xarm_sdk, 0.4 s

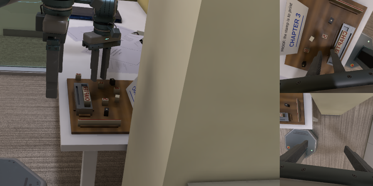R 334 -403 273, 0 0 -100, 0 -100 0, 128. L 454 -7 102, 0 0 -100, -82 -57 0, 30. Camera 404 -1240 686, 15 88 -45, 99 -10 13
right.set_servo_cartesian([333.8, -402.9, 272.7, -179.9, 0.2, 0.0])
right.set_gripper_position(850)
left.set_servo_cartesian([453.6, -7.2, 101.8, 179.9, 0.1, -55.2])
left.set_gripper_position(198)

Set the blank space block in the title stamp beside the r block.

right.set_servo_cartesian([333.6, -402.9, 272.5, -179.9, 0.2, 0.1])
left.set_servo_cartesian([505.8, -14.2, 94.7, 180.2, 0.0, -19.9])
